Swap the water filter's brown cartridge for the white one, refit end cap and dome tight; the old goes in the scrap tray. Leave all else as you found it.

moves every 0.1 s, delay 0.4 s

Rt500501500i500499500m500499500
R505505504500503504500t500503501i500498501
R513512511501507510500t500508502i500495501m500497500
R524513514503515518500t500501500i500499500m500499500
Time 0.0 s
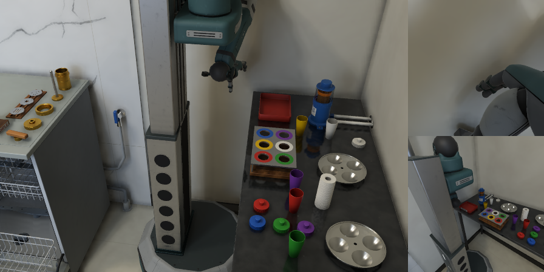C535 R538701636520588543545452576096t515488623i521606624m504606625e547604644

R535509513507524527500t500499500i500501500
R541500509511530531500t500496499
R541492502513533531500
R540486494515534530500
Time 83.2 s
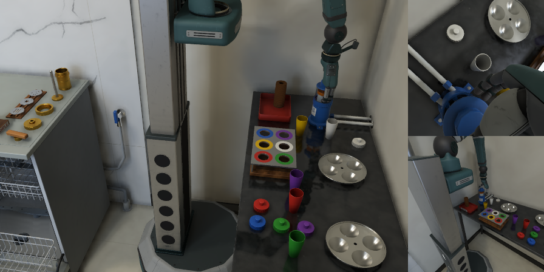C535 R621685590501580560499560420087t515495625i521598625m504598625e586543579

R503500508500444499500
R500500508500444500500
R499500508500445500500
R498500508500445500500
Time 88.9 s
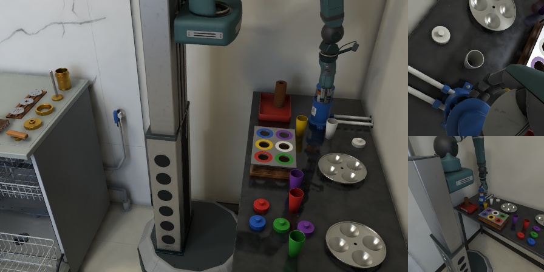C535 R622685589522579557473561425066t506507624i526584626m506591625e586543580

R497492501500500501500t502489500i499513500m499510500
R499480501500496501500t506484499i497516499m498514500
R501469500500493501500t507488499i495512499m498509500
R501462499500491500500t506494499m498504500
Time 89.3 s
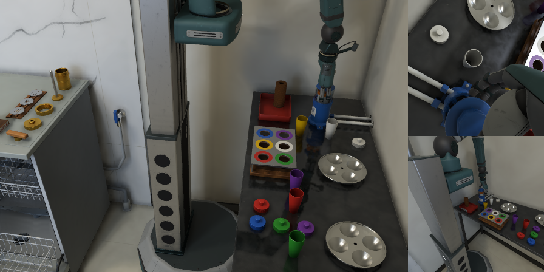C535 R621685590523580556472561426070t506505624i528587626m507592625e586543580

R497461499500486498500t504497499i497504499m499502500
R490464498500481494500
R482473497499476489500
R474485497498472485500t501499500i499500500
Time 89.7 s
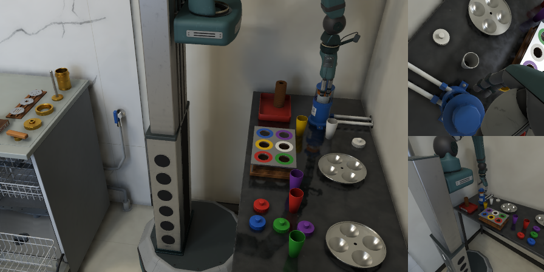C535 R621675590518580558477560424096t512491623i524602625m505605625e582536580

R469492497496471482500i499500500m499500500
R468494497494471481500
R471494498492473483500
R476496499493479487500
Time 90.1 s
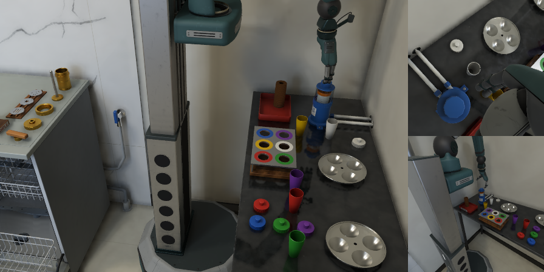C535 R615662589509579561509560421096t515488623i522606624m505606625e573522577

R485497500495487491500
R494499501498494496500
R499500501
hold
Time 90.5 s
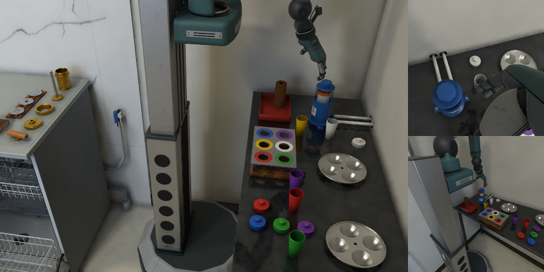C535 R601659587505583556555544429096t515488623i521606624m504606625e568517576

hold
hold
hold
hold
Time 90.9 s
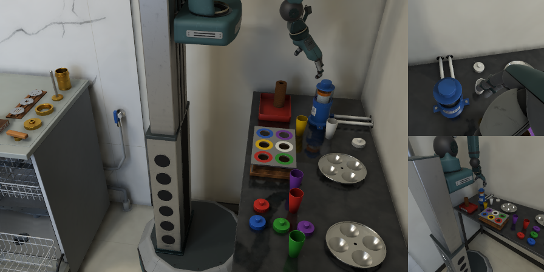C535 R599659587506584554563539433096t515488623i521606624m504606625e568517576

hold
hold
hold
hold
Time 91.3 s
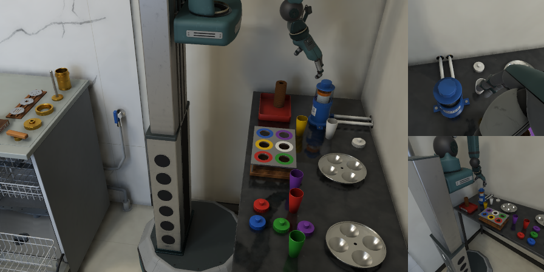C535 R599659587506584554563539433096t515488623i521606624m504606625e568517576

hold
